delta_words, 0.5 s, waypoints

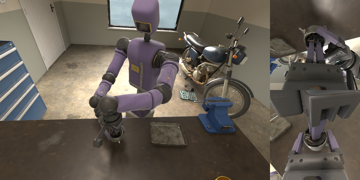R -48 493 320, 62 30 -72, -76 0 -65, 59. L -49 472 318, 8 98 15, -87 0 49, 6. Camera 573, 5 62 78, 100 -7 0

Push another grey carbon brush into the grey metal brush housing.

R right 0 close 10 L right 1 down 11 near 1 close 1
